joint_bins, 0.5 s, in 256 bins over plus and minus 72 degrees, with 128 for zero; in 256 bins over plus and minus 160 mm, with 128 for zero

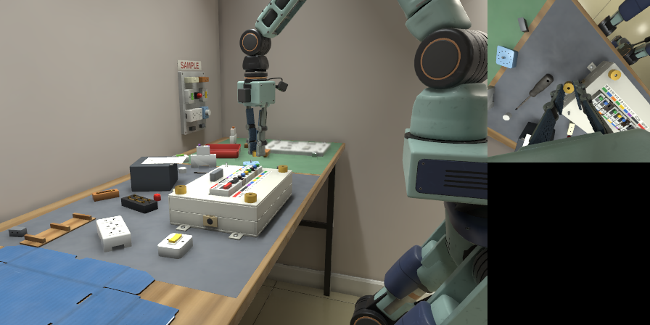R joints 35 32 21 108 -16 44 -65, 476 -150 893, 0 0 -100, -86 52 0, 23. Torso joints 340. Base. Camera 140 797 1093, 36 -90 -23, -93 -36 -2

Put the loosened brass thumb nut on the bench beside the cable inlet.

113 131 102 134 145 114 205 23 128 128 128 128
